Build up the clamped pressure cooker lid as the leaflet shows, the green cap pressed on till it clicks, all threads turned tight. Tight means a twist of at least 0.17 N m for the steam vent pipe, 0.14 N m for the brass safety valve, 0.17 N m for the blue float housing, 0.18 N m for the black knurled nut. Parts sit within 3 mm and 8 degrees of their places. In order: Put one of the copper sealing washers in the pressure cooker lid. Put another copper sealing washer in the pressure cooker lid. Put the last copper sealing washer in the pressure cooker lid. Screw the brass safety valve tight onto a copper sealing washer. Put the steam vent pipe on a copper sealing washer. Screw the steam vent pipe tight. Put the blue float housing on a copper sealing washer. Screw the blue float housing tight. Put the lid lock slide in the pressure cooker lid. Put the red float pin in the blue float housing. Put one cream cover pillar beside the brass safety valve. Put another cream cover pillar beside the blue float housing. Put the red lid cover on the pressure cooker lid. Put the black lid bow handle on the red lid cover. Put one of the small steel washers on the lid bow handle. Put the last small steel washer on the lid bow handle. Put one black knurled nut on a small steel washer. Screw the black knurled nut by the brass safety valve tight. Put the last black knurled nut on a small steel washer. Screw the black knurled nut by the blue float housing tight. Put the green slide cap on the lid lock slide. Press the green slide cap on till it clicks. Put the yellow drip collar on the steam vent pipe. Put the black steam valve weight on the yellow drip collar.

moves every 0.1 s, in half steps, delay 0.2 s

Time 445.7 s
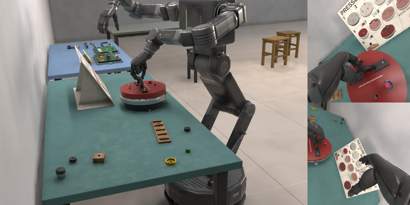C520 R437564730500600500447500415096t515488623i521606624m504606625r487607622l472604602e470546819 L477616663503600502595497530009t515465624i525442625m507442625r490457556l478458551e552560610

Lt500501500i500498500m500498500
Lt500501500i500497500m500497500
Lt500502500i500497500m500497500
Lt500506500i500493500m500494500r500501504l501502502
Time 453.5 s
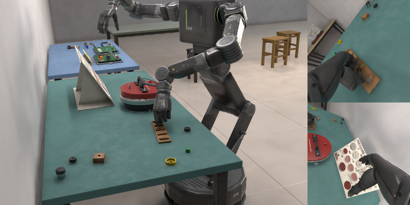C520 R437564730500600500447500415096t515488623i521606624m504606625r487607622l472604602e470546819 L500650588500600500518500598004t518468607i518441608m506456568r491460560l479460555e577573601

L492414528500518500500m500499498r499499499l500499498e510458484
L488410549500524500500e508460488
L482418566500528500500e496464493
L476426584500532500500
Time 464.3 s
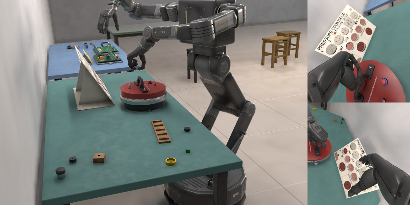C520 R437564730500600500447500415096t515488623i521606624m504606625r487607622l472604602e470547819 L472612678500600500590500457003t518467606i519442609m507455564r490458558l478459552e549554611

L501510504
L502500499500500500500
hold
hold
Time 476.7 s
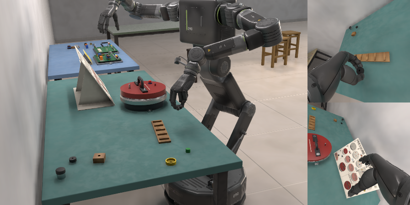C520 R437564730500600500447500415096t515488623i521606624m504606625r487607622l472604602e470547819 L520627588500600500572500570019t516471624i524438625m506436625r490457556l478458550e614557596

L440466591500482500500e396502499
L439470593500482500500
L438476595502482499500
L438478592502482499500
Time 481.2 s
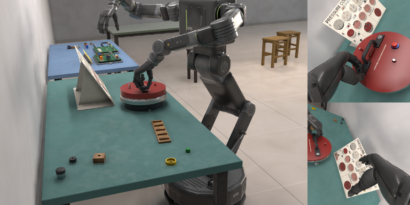C520 R437564730500600500447500415096t515488623i521606624m504606625r487607622l472604602e470546819 L483623645500600500596500471018t517471624i524438625m506437625r490457556l478458550e570552599

L500488497t500499500i500501500m500501500
Lt500501500i500499500m500499500
L502492499501496502500t500501500i500499500m500499500
L503498500500466500500t500501500i500498500m500498500e508540501
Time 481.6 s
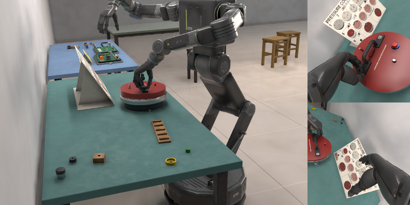C520 R437564730500600500447500415096t515488623i521606624m504606625r487607622l472604602e470546819 L482622645500600500596500471021t517472625i524437625m506436625r490457556l478458550e570552599

L503500500500432500500t500502500i500497500m500497500e502568509
L503500500500408500500t499505500i500493500m500494500r500501502l500501501
L500496500498400501500t499500500i500499500m500499500r500504504l501502505
L494498515498424501500t499500500i500499500m500499500r500501505l500501504
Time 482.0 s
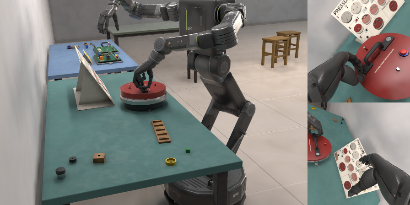C520 R437564730500600500447500415096t515488623i521606624m504606625r487607622l472604602e470547819 L483622645501600500600499501026t517474625i524434625m506433625r490457556l478458550e571559599

L484498534498462501500t499499500r500501503l501502504
L481500521t499500500i500499500r500499504l501501504
L485500484r500500504l501501504
L502500452
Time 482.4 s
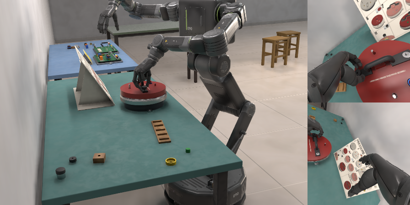C520 R437564730500600500447500415096t515488623i521606624m504606625r487607622l472604602e470547819 L480622649500600500591500542029t516475625i524432625m506431625r490459561l478461556e563566605

L524498444r500500502e542486476
L541498459t495497499l500500501
L544500485t491493499r500501501
L529500523t497496499
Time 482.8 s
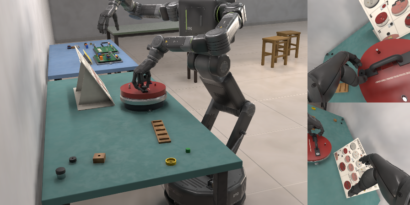C520 R437564730500600500446500416096t515488623i521606624m504606625r487607622l472604602e470547819 L482622641500600500591500543034t519481625i524432625m506431625r490459565l479461559e565565603

L507500546t500499500
L479498553
L462500549t501501500
L463500518i499505499e464498516
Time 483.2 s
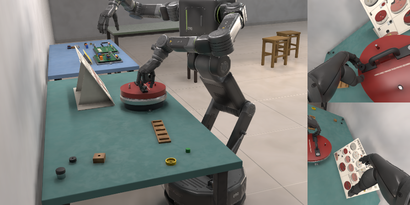C520 R437564730500600500447500415096t515488623i521606624m504606625r487607622l472604602e470546819 L485622645500600500590500543031t514474624i524426626m506431625r490460566l479461560e568565602

L477498478i500501500
L500496449
L524498441i500499500
L540498457
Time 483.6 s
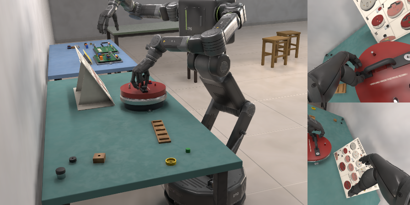C520 R436564730500600500446500416096t515488623i521606624m504606625r487607622l472604602e470547819 L479622646500600500591500542030t517476624i524432625m506431625r490460566l479461560e561566605

L543498486t493493499
L527500524
L506500549t500499500e473502511
L482500554
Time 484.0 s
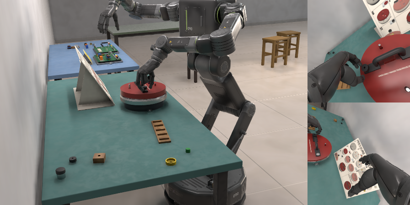C520 R437564730500600500447500415096t515488623i521606624m504606625r487607622l472604602e470547819 L486622641500600500591500542029t514475624i524431625m506431625r490460566l479461560e570565601

L464500547i500505499
L463500515i500505499
L474498477i500501500m500503499
L500496449
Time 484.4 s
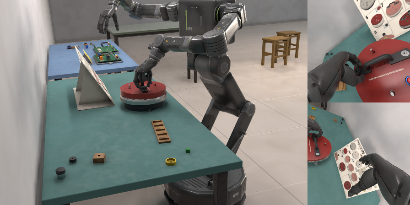C520 R436564730500600500447500415096t515488623i521606624m504606625r487607622l472604602e470547819 L481623649500600500591500542030t515475624i524431625m506430626r490460566l479461560e563566605

L524498444
L540498457
L543498483t492493499
L529500523t497496499e504500499
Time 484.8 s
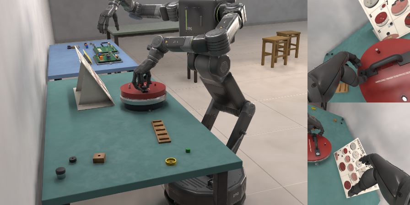C520 R437564730500600500446500416096t515488623i521606624m504606625r487607622l472604602e470547819 L482622641500600500591500542034t519480625i524431625m506432625r490460566l479461560e565566603

L508500548t500499500e476504512
L480498552e455506521
L462500549t501501500e446504526
L463500517i500505499
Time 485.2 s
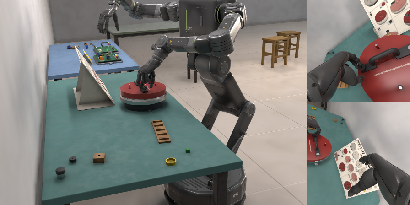C520 R437564730500600500447500415096t515488623i521606624m504606625r487607622l472604602e470546819 L485622645500600500590500543031t514475624i524426626m506431625r490460566l479461560e568565602

L474498477i500501500
L500498449
L526498443
L541498456
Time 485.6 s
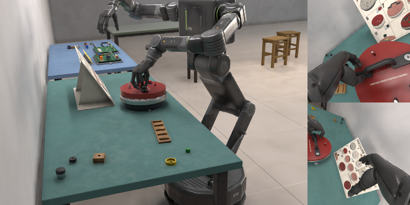C520 R436564730500600500446500416096t515488623i521606624m504606625r487607622l472604602e470547819 L479623646500600500591500542030t517477624i524432625m506431625r490460566l479461560e561566605

L543498483t493493499
L527500524
L506500549t500499500
L497498547
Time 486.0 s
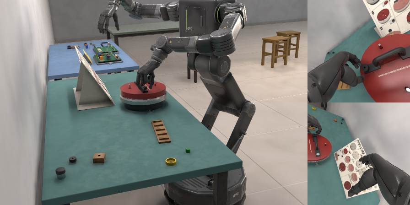C520 R437564730500600500447500415096t515488623i521606624m504606625r487607622l472604602e470547819 L486622640500600500591500542029t514475624i524432625m506432625r490460566l479461560e570565601

hold
Li500506499
Li500506499
Lm501506499
